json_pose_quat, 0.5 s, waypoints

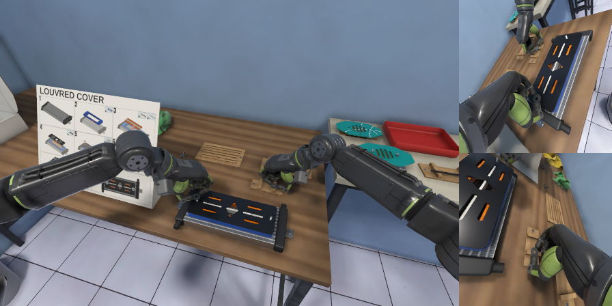R 573 17 12, 1 -1 -100, 34 94 0, 9, tips 17 29 107, 18 62 108, 6 43 74, -10 40 66, -22 39 59. L 434 216 59, -2 -2 -100, -77 64 1, 6, tips 18 -32 106, 18 -61 108, 6 -44 65, -10 -43 57, -22 -41 52. Base. Camera 104 26 526, 73 21 -64, 28 -96 0
{"right": {"position": [0.573, 0.017, 0.012], "rotation": [0.006, 0.171, 0.985, -0.002], "gripper": 0.009, "thumb": [0.017, 0.029, 0.107], "index": [0.018, 0.062, 0.108], "middle": [0.006, 0.043, 0.074], "ring": [-0.010, 0.040, 0.066], "little": [-0.022, 0.039, 0.059]}, "left": {"position": [0.434, 0.216, 0.059], "rotation": [0.013, 0.423, -0.906, 0.003], "gripper": 0.006, "thumb": [0.018, -0.032, 0.106], "index": [0.018, -0.061, 0.108], "middle": [0.006, -0.044, 0.065], "ring": [-0.010, -0.043, 0.057], "little": [-0.022, -0.041, 0.052]}, "base": [0.000, 0.000, 0.000]}

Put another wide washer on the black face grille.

{"right": {"position": [0.573, 0.018, 0.013], "rotation": [0.002, 0.177, 0.984, -0.001], "gripper": 0.003, "thumb": [0.018, 0.032, 0.105], "index": [0.019, 0.057, 0.106], "middle": [0.006, 0.043, 0.072], "ring": [-0.010, 0.040, 0.064], "little": [-0.021, 0.039, 0.057]}, "left": {"rotation": [0.015, 0.423, -0.906, 0.006], "gripper": 0.000, "thumb": [0.017, -0.033, 0.105], "index": [0.019, -0.056, 0.105], "middle": [0.006, -0.044, 0.064], "ring": [-0.011, -0.043, 0.057], "little": [-0.022, -0.042, 0.053]}}
